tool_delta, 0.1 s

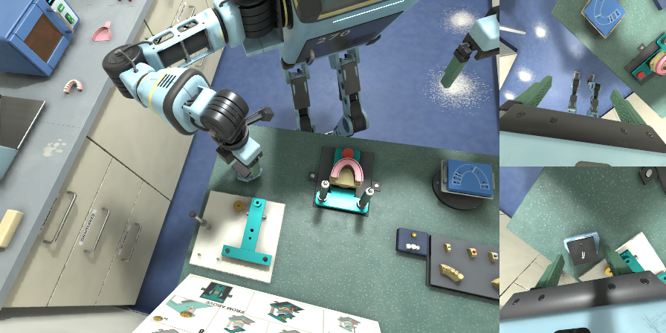R -118 667 315, 0 100 0, 72 0 -70, 73. L 365 519 405, 0 100 0, -97 0 -24, 110. Base. Camera 733, -14 90 41, 99 15 0

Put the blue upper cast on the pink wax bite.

R500500514500500500500 L500500500
